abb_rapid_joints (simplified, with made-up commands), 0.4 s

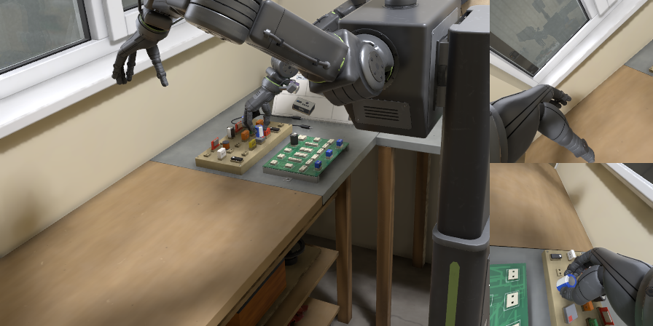R joints 89 54 -120 98 81 -24 5, 528 -213 105, -1 -2 -100, 73 69 -2, 17, tips 13 25 104, 20 54 105, 6 54 105, -8 35 48, -18 35 43. L joints -22 127 33 115 95 -55 51, 502 267 416, 0 0 -100, -100 0 0, 81, tips 13 10 103, 18 -89 104, 3 -90 105, -11 -90 102, -24 -88 86. Torso joints 790. Base. Camera -308 1170 796, 49 -75 -44, -86 -51 -9
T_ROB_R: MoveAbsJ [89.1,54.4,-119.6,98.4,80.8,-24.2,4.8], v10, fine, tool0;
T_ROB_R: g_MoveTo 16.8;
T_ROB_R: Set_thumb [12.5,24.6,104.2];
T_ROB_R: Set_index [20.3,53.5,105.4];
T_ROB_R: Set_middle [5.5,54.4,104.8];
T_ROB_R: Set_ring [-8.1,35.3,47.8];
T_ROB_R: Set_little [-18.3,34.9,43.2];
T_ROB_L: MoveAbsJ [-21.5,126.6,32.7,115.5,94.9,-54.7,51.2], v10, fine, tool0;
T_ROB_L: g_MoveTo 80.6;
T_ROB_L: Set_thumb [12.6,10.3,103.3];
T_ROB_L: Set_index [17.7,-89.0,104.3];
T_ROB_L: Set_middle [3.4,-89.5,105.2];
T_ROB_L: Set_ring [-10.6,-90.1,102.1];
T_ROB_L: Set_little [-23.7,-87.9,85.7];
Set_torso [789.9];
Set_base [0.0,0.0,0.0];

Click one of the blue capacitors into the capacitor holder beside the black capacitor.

T_ROB_R: MoveAbsJ [76.6,63.7,-108.5,95.9,118.2,-35.9,-64.2], v200, fine, tool0;
T_ROB_R: g_MoveTo 2.0;
T_ROB_R: Set_thumb [13.4,34.3,102.3];
T_ROB_R: Set_index [19.7,48.1,103.5];
T_ROB_R: Set_middle [5.4,49.7,103.2];
T_ROB_R: Set_ring [-9.1,36.3,46.8];
T_ROB_R: Set_little [-17.9,34.3,43.2];
T_ROB_L: MoveAbsJ [-21.6,126.6,32.8,115.3,94.9,-54.7,51.2], v10, fine, tool0;
Set_base [0.0,0.1,0.0];
